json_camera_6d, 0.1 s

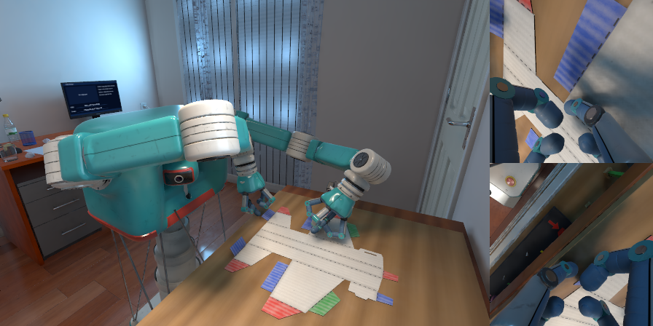R 40 148 755, 25 95 21, 82 -9 -57, 6, tips 0 0 123, 19 0 91, 0 19 91, -19 0 91. L 185 177 665, -56 79 26, 60 17 78, 5, tips 0 -1 122, 19 0 91, 0 -19 91, -19 0 91. Base. Camera 1220, -3 -94 -34
{"right": {"position": [0.040, 0.148, 0.755], "rotation": [0.519, -0.313, 0.796, 0.817, -0.093, -0.569], "gripper": 0.006, "thumb": [0.000, 0.000, 0.123], "index": [0.019, 0.000, 0.091], "middle": [0.000, 0.019, 0.091], "ring": [-0.019, 0.000, 0.091]}, "left": {"position": [0.185, 0.177, 0.665], "rotation": [-0.574, -0.593, 0.565, 0.597, 0.169, 0.784], "gripper": 0.005, "thumb": [0.000, -0.001, 0.122], "index": [0.019, 0.000, 0.091], "middle": [0.000, -0.019, 0.091], "ring": [-0.019, 0.000, 0.091]}, "base": [0.000, 0.000, 0.000]}

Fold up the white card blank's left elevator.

{"right": {"position": [0.050, 0.151, 0.751], "rotation": [0.519, -0.316, 0.794, 0.835, -0.009, -0.550], "gripper": 0.006, "thumb": [0.000, 0.000, 0.123], "index": [0.020, 0.000, 0.091], "middle": [0.000, 0.020, 0.091], "ring": [-0.020, 0.000, 0.091]}, "left": {"position": [0.186, 0.184, 0.670], "rotation": [-0.578, -0.597, 0.556, 0.597, 0.156, 0.787], "gripper": 0.029, "thumb": [0.000, 0.023, 0.131], "index": [0.019, 0.000, 0.091], "middle": [0.000, -0.019, 0.091], "ring": [-0.019, 0.000, 0.091]}, "base": [0.000, 0.000, 0.000]}
